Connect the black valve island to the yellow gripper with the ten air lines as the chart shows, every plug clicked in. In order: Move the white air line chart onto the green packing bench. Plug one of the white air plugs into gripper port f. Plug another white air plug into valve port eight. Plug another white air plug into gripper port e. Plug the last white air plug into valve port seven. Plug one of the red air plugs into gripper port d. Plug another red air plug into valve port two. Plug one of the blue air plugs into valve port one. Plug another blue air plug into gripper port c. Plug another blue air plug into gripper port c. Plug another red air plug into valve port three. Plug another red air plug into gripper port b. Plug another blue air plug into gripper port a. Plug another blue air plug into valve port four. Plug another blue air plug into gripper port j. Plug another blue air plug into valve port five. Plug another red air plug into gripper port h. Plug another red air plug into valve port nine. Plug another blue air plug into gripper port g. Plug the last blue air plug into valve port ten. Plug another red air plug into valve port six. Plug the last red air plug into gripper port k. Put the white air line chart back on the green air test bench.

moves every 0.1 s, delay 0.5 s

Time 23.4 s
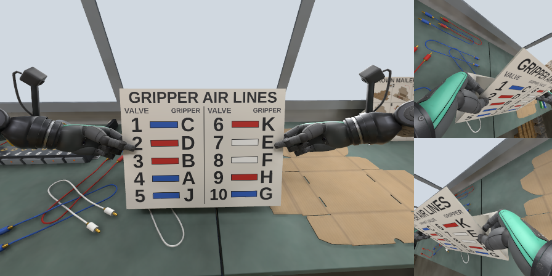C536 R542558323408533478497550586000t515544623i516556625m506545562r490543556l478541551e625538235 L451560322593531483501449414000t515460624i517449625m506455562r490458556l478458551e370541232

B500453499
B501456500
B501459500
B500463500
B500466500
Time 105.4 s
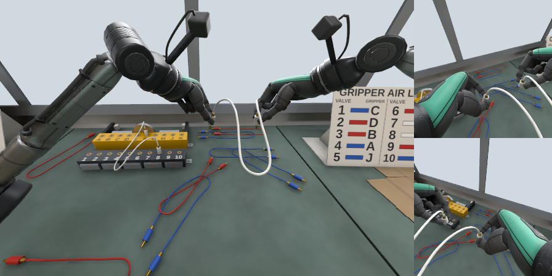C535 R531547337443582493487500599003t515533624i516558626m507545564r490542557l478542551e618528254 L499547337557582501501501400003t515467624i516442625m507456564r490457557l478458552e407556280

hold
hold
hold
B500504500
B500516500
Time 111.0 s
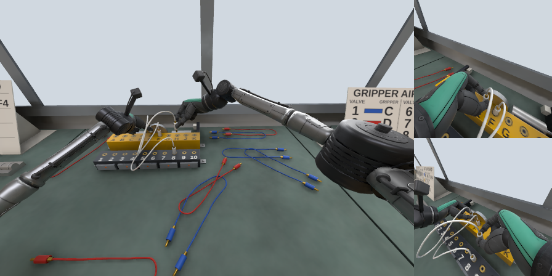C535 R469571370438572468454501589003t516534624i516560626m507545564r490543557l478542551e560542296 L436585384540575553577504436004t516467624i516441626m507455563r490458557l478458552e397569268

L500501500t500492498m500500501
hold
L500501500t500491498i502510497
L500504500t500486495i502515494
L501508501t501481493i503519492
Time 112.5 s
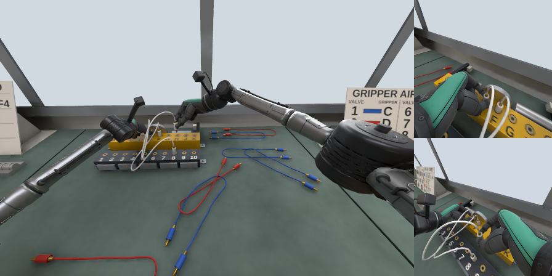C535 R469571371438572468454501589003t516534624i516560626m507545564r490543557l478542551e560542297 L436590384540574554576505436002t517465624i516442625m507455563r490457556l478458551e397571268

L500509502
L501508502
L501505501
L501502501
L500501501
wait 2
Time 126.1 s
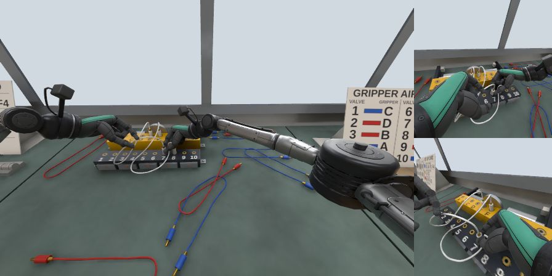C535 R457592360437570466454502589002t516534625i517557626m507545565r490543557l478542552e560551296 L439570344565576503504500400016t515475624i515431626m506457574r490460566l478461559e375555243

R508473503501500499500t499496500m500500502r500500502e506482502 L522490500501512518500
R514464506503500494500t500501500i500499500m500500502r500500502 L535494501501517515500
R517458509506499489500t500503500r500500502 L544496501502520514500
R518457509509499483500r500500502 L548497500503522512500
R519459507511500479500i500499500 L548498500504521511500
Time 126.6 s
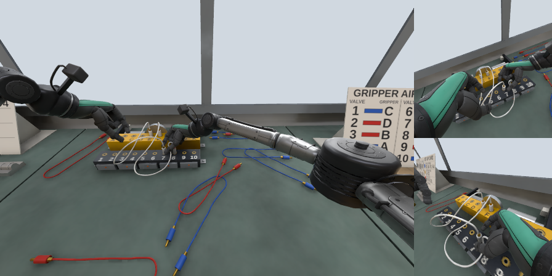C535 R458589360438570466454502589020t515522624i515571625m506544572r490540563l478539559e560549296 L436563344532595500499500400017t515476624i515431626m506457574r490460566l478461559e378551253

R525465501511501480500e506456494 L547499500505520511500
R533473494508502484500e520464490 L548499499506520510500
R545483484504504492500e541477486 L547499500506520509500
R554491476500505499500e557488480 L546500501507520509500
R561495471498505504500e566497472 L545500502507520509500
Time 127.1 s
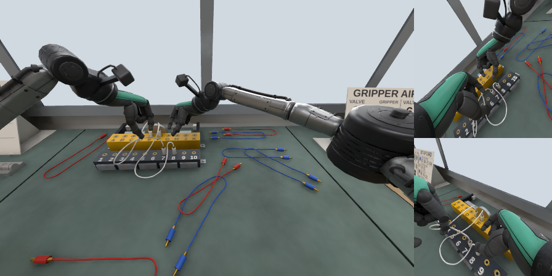C535 R466571364453584474454502589018t515524624i515570625m506544574r490540566l478539559e562535296 L455562344509600497467500406017t515476624i515431626m506457574r490460566l478461559e388551266

R563498468498505505500e565503466 L544501502507520508500
R563499466497504505500 L544502502509520507500
R561500465497504505500 L544504502510519506500
R559501465497504505500 L545505502510519505500
R557501466497504504500 L548506502510520504500e527498510
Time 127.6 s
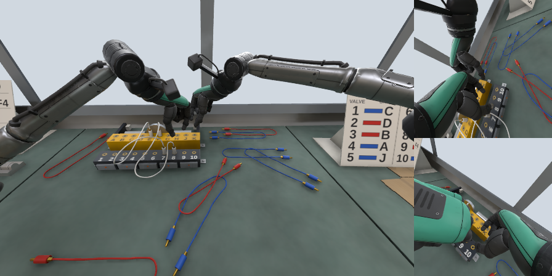C535 R493561356466593485462500592018t515524624i515570626m506544574r490540566l478539559e585519286 L481561345490599509432500427017t515476624i515431626m506457574r490460566l478461559e405549281

R554503467497504504500 L552506501510520504500
R550503469498504505500 L554506500511520504500
R546505470498504505500 L555507499512520503500
R544506470498505505500 L554509499512520502500
R543507470498505505500 L552510498512521500500
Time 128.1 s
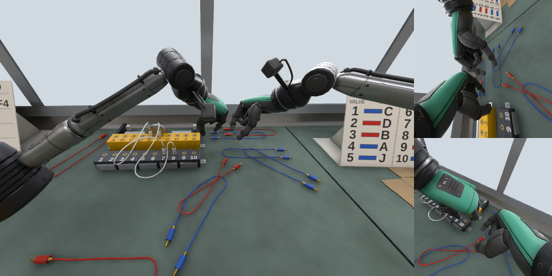C535 R525561338456589486470500596018t515524624i515569626m506544574r490540566l478539559e614527261 L505564347486594531410500457017t515476624i515431626m506457574r490460566l478461559e420548288

R544508471498505505500 L549511498513522499500
R545510471498505506500e501523447 L544512498513522499500e513507498
R545512471499505506500e496525447 L538513498512521498500e518507499
R543515473499506507500e492522449 L530513499511520498500
R539517476499506507500e489518457 L522512499511519497500
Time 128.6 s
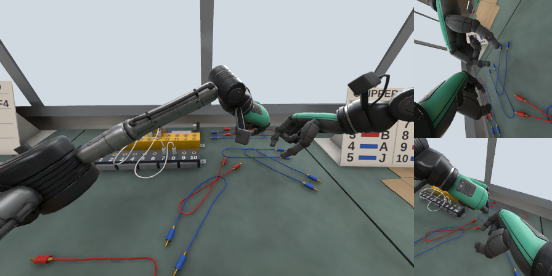C535 R547563323448585489479500598018t515524624i515569626m506544574r490540566l478539559e624535239 L532567348494586551401499489017t515476624i515431626m506457574r490460566l478461559e435548291

R529516482499505506500 L512511500508514497500
R518511489499504504500 L506507501505509497500
R509507495 L502503501
hold
L500499499500501500500
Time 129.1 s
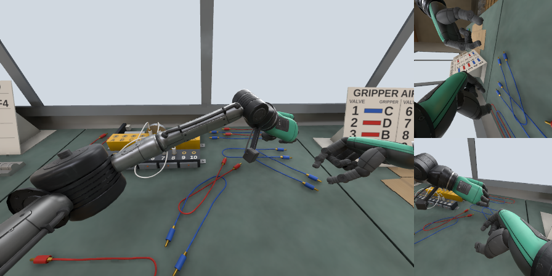C535 R571570308436577494491500600018t515524624i515569626m506544574r490540566l478539559e623549205 L555574348521571567405499531017t515476624i515431626m506457574r490460566l478461559e448553291

hold
L500500500500500500500
B500501500
B500508500
L499499500 B500522500
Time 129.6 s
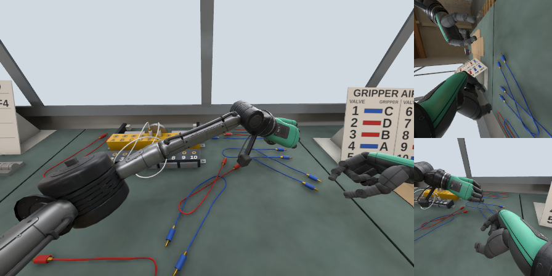C535 R576573305433574496494500600018t515524624i515569626m506544574r490540566l478539559e621551200 L557575348529567568408500539017t515476624i515431626m506457574r490460566l478461559e448555290

B500537500
B500548501
B500555501
B500557500
B500553500
B500545501
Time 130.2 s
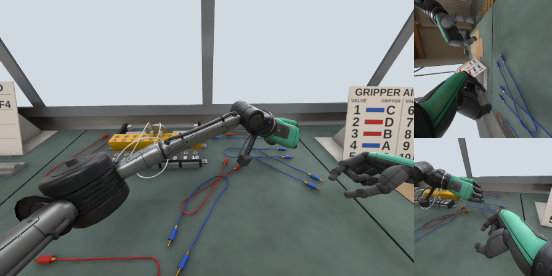C535 R576574305433574496494500600018t515524624i515569626m506544574r490540566l478539559e616551200 L556576348528567568408499539017t515476624i515431626m506457574r490460566l478461559e444555290

B500534500
B500520500
hold
hold
hold
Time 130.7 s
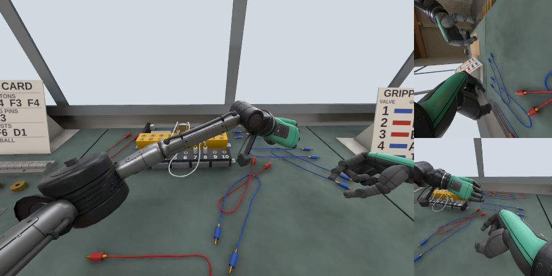C535 R576573305433574496494500600018t515524624i515569626m506544574r490540566l478539559e620551200 L557575348529567568408500539017t515476624i515431626m506457574r490460566l478461559e447555290

hold
hold
R499499500
hold
hold
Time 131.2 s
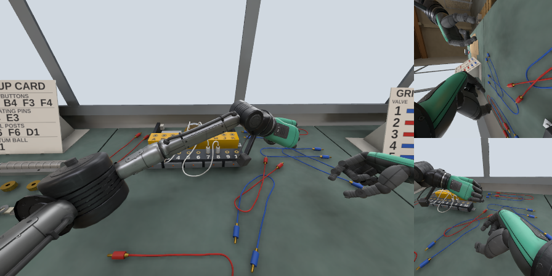C535 R576573305433574496494500600018t515524624i515569626m506544574r490540566l478539559e620551200 L557575348529567568408500539017t515476624i515431626m506457574r490460566l478461559e447555290

hold
hold
L499510504
L500523508e502504499
L501534512e502499500
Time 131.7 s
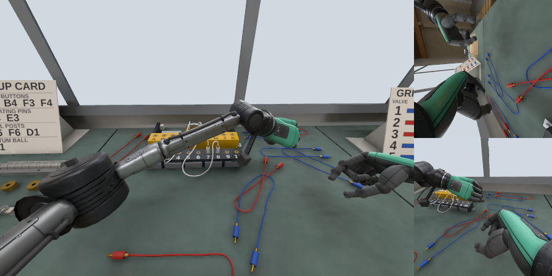C535 R576573305433574496494500600018t515524624i515569626m506544574r490540566l478539559e621551200 L557575348529567568408500539017t515476624i515431626m506457574r490460566l478461559e448555290

L501540515e504496500
L500542516501500500500e508500499
L499539515e510504498
L499532509e509508497
L499525504e506511496
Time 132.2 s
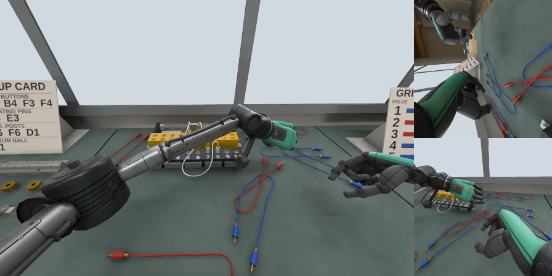C535 R576573305433574496494500600018t515524624i515569626m506544574r490540566l478539559e621551200 L557580350529567568408500539017t515476624i515431626m506457574r490460566l478461559e448556290

L500517501e504510496
L500513499e503507497
L500506500
hold
hold
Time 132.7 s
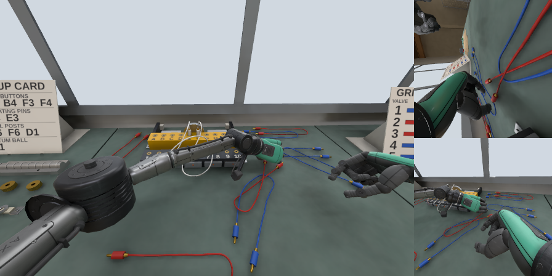C535 R576573305433574496494500600018t515524624i515569626m506544574r490540566l478539559e621551200 L557602357529567569408499539017t515476624i515431626m506457574r490460566l478461559e453558288

hold
Lt500495500i500506500
hold
L500500500i501507500
Lt501496500i501508499
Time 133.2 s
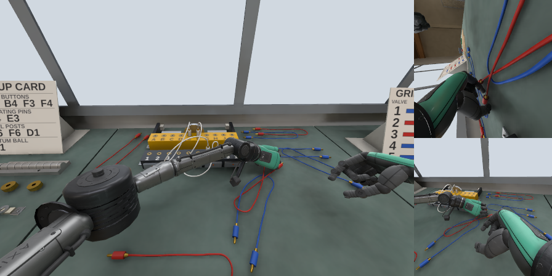C535 R576573305433574496494500600018t515524624i515569626m506544574r490540566l478539559e621551200 L557606357529567569408500539017t515476624i515431626m506457574r490460566l478461559e454560288

Lt501496500i501508499
Li501507499
Lt500496500i501505500
Lt500498500i500501500
Lt501495499i501506498r500500499
Lt501489497i502511496m500500497r500500497l501500498
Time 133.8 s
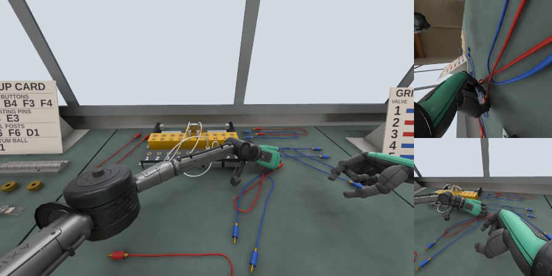C535 R576573305433574496494500600018t515524624i515569626m506544574r490540566l478539559e621551200 L557606357529567569408500539008t515470624i515438626m506457574r490460566l478461559e454560288

Lt502485495i503516494
Lm500500497r500500497l501499497
L499500500t502485495i503516494m500500497r500500497
L499494500500500500500t501486495m500500497l500500498
L498486499501500500500m500500497r499500497l500500498
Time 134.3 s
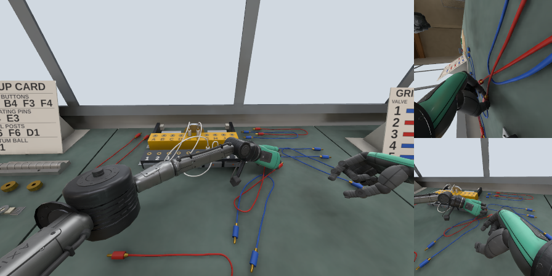C535 R576573305433574496494500600018t515524624i515569626m506544574r490540566l478539559e621551200 L557606357529567569408500539003t515468624i516442625m506457573r490460565l478461559e454560288

L495473495503499499500t501488496i501514495m500500497l500500498
L492464490506497498500t501493498i500509497m500500497r500500497l500499498
L487460484509495497500t501494499i500507498m500500497r500499498l500499498
L484460479510494497500r500499498l500499498
L482460478511494496500t501492498i501508497m500499498r500499499
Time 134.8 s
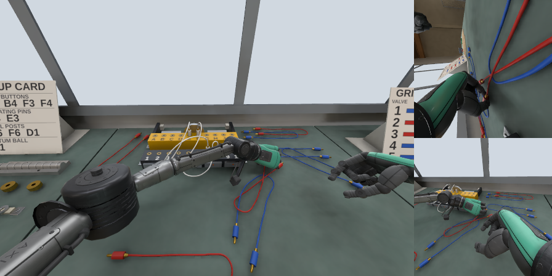C535 R576573305433574496494500600018t515524624i515569626m506544574r490540566l478539559e621551200 L557604357529567569408500539002t515466624i517442625m506456569r491460561l479460555e454560288

L482459479512494496500t501490497i501510497r500499499
L482458479512493496500t501488496i502511496
L482458479512493496500t501487496i502513496m500500499r500499499
L482459480513493497500t502486496i503515495l500499499
L483458480513493498500t502485495i503516494r499499499
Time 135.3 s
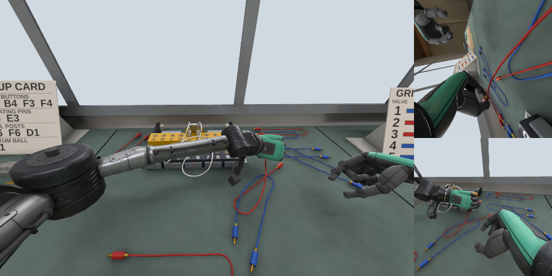C535 R576573305433574496494500600018t515524624i515569626m506544574r490540566l478539559e621551200 L550585350526555579405498532003t515468624i516442626m506456565r490459558l478459552e439551291

L483458480512493498500
L483458481512493499500
L483459482512493499500t502484495
L483458481512493499500
L484458481512493499500e497486502
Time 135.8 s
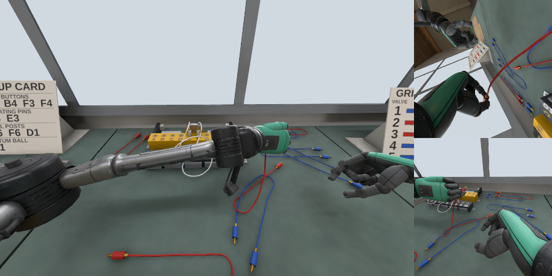C535 R576573305433574496494500600018t515524624i515569626m506544574r490540566l478539559e621551200 L541562339520533592402499521003t515467624i517443626m506455563r490458556l478458551e426555289

L484458482512493499500e499483502
L486459485510494499500e501482502
L488458487509495499500e502480502
L490458488508495500500t502487496i501513495
L491458490507496500500t502491498i501508497m500499499
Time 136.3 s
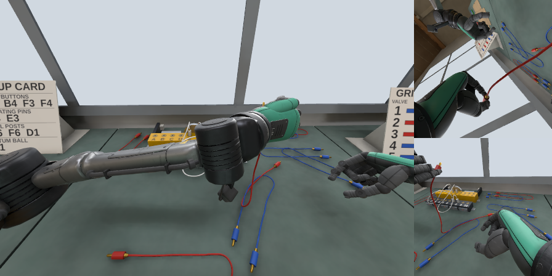C535 R576573305433574496494500600018t515524624i515569626m506544574r490540566l478539559e621551200 L530536327508509599400499508003t515467624i517443626m506455563r489457556l478458551e422550288

L492459491506497500500t502493498i501506498m500499500
L493459492505497500500t501493498m500500501l501501501
L495460494504497501500r500500501
L497462496
L498464498501499500500
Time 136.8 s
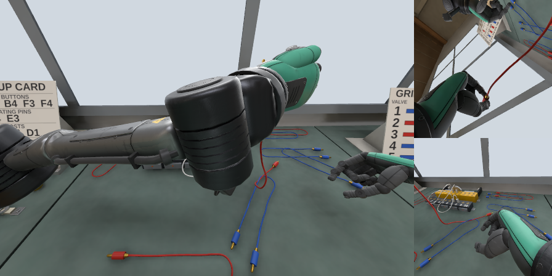C535 R576573305433574496494500600018t515524624i515569626m506544574r490540566l478539559e621551200 L524513321499492600400500499003t515467624i516443626m506455563r489457556l478458551e422539289

L499466499
L500466499e504478497
L500466500
L500466500
L500466499t501492498i501508497
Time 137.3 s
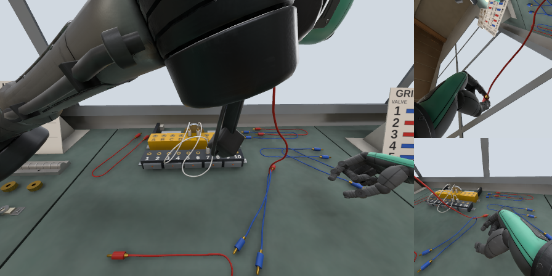C535 R576573305433574496494500600018t515524624i515569626m506544574r490540566l478539559e621551200 L521494318496486599400499495004t516467624i516442626m506455564r490458557l478459552e424530290

L499466499
L499466500
L500466500t501491498i501510497e504480493
L500466499t501489497i502511496m500500499r500500499e499473488
L500466499t501487496i502513495l500500499e500475488
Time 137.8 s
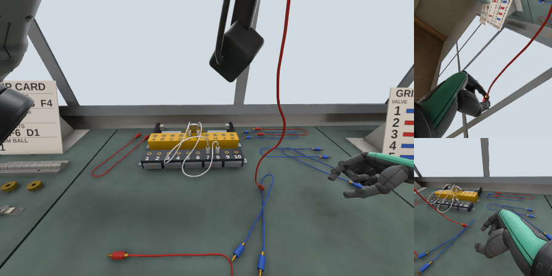C535 R576573305433574496494500600018t515524624i515569626m506544574r490540566l478539559e621551200 L521474318495486599400499495004t516467624i516442626m506455564r490457557l478459552e429517288

L499465499t501486496i502514495r500499499e505479490
L500468500t501484495i502515494
L500471500
L500478500
L500486499
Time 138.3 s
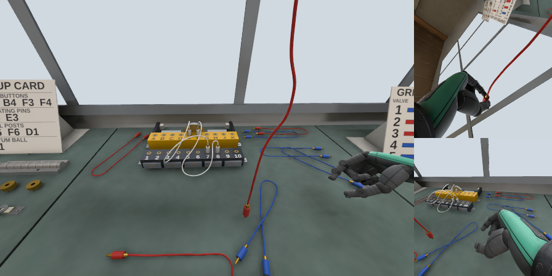C535 R576573305433574496494500600018t515524624i515569626m506544574r490540566l478539559e621551200 L521455318495486599400499495004t516467624i517443625m506455563r490458557l478459552e431504283

L499493500t501487496i502513496
L499497500t501491498i501508498l500499500
Lt501493498i501507498
Lm500500501l501500501
Lr500501501
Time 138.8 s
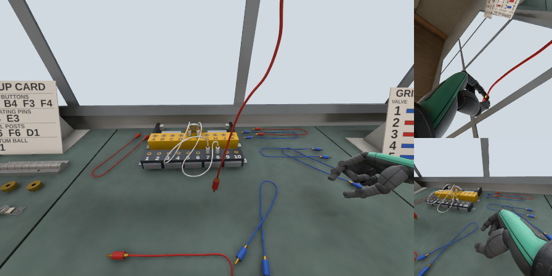C535 R576573305433574496494500600018t515524624i515569626m506544574r490540566l478539559e621551200 L521443318495486599400499495003t515467624i516443625m506455563r490457556l478459551e435498280

hold
hold
hold
hold
hold
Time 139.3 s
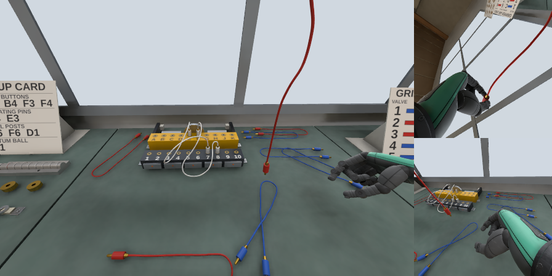C535 R576573305433574496494500600018t515524624i515569626m506544574r490540566l478539559e621551200 L521442318495486599400499495004t516468624i516442626m506455563r490457556l478458551e435497279

hold
hold
hold
hold
hold
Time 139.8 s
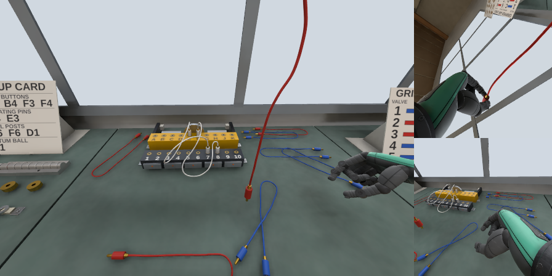C535 R576573305433574496494500600018t515524624i515569626m506544574r490540566l478539559e621551200 L521442318495486599400499495004t516468624i516442626m506455564r490458557l478459552e435497279

hold
hold
hold
hold
hold
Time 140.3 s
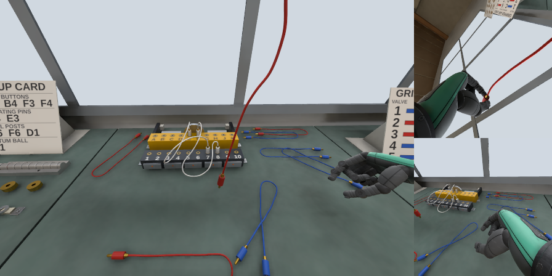C535 R576573305433574496494500600018t515524624i515569626m506544574r490540566l478539559e621551200 L521442318495486599400499495004t516468624i516442626m506455564r490458557l478459552e435497279

hold
R491499500 L494500499499499499500
R481499501 L487501499498497499500
R466499503 L475502499496494498500
R453499505e506492515 L466503498494491498500
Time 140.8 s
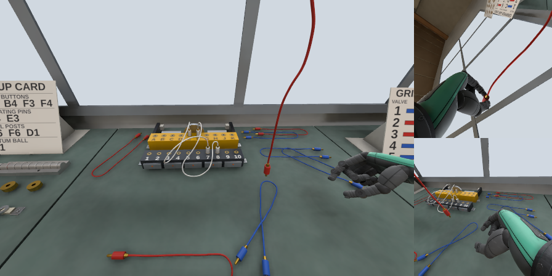C535 R576573305433574496494500600018t515524624i515569626m506544574r490540566l478539559e621551200 L521442318495486599400499495004t516468624i516442626m506455564r490458557l478459552e435497279

R445499511e509488529 L460503498493490497500t500492498i502508497
R443499517e510484542 L458504498492489497500t500490497i502510496
R441499517e508483550 L457504499492489497500t500489497i502511496r500499499
R440499514 L457504499492489497500t501487496i502513495m500500499l500500499
R440499510 L457504498492488497500t501486495i502514495
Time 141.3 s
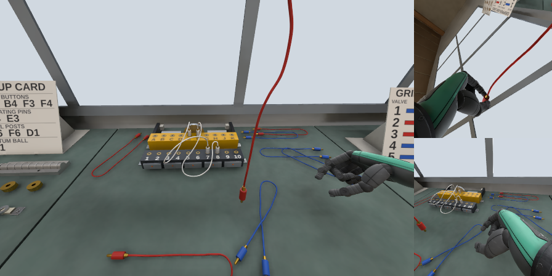C535 R565573306433574496494501600018t515524624i515569626m506544574r490540566l478539559e622549202 L513443318489490599401501489004t516468624i516442626m506455564r490458557l478459552e432497279

R440498508 L457504498492488497500t502484495i502515494
R440499505e487482561 L457504498492489497500e482498491
R439499503 L457504498492489497500i502516494e481498490
R439498501 L457504498492488497500
R440499498 L457504499492488496500
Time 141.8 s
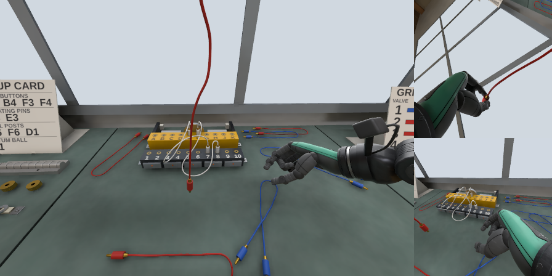C536 R532573313434575495494501600018t515524624i515569626m506544574r490540566l478539559e626539230 L487446317467506594406504467003t515467624i517443625m506455563r490457556l478458551e421497275

R443499496 L457504499492489496500
R447499495 L458504499493489497500e482499488
R460499495 L461506498493489498500e478496481
R474499496 L466510498494491498500t501487496i502513495e477498480
R488499497 L477517498496494498500t501492498i501508498r500500499e480505487
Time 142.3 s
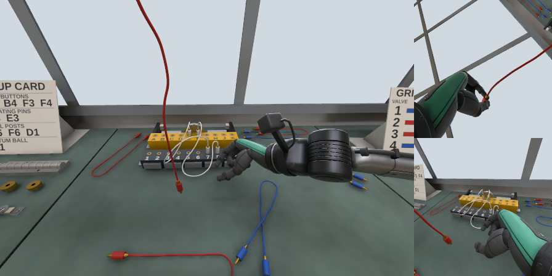C535 R503573314434575495494501600018t515524624i515569626m506544574r490540566l478539559e617532257 L466449316451520585414503449003t515467624i516443625m506455563r490457556l478459551e413497272

L488523499498496499500t501493498i501507498e481509490
L495527501r499500500e481510490
L498527500t502491497i502510496e484512494
L500524499t502489497i502512496e488513498
L500521500t502487496i502513495e491511499
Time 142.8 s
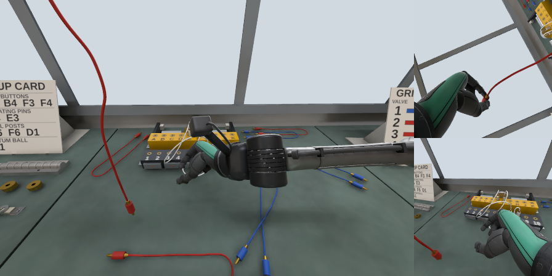C535 R481572312434575496495501600018t515524624i515569626m506544574r490540566l478539559e599529280 L444455315437532571425500434003t515467624i516443625m506455563r490457556l478459551e401497263

L500518501t501488497i501510497
L501517500t501493498i501507498r501500500
L500516499m500500501l500500501
L500514500r500500501
L500510500
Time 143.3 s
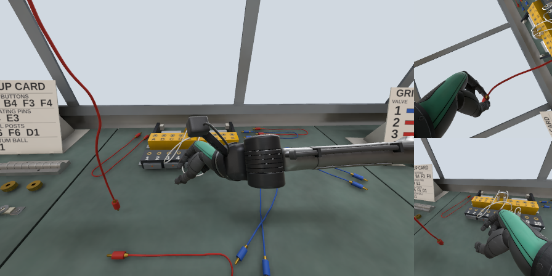C535 R481572312434575496495501600018t515524624i515569626m506544574r490540566l478539559e599529280 L443467314436533570426500432004t515468624i516443625m506455563r489457556l478459551e394502261

L500506500499500500500
L500502499
hold
hold
L500500500
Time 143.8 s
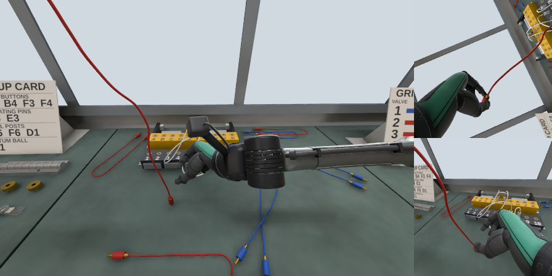C535 R481573312434575496495501600018t515524624i515569626m506544574r490540566l478539559e599529279 L443477315436533570426500432004t516467624i516442626m506455564r490457557l478459552e390508260

hold
hold
hold
hold
hold
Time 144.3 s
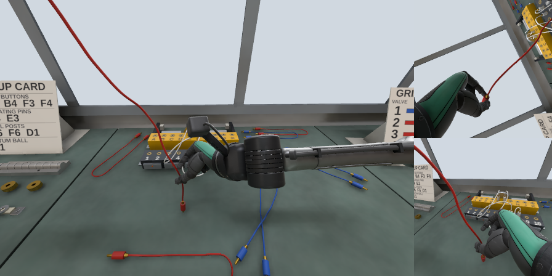C535 R481573312434575496495501600018t515524624i515569626m506544574r490540566l478539559e599529279 L443477315436534569426499432004t516467624i516442626m506455564r490457557l478459552e389508260

hold
hold
hold
hold
Lt499493498m500500501l501500500
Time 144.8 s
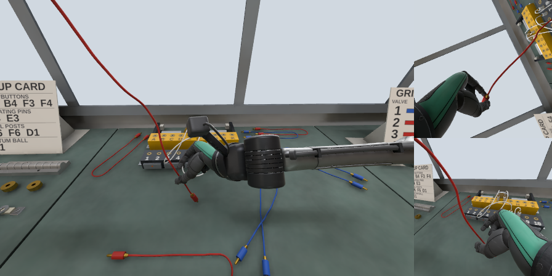C535 R481573312434575496495501600018t515524624i515569626m506544574r490540566l478539559e599529279 L443477315436534569426499432004t516468624i516442626m506455564r490457557l478459552e389508260

hold
hold
hold
hold
hold
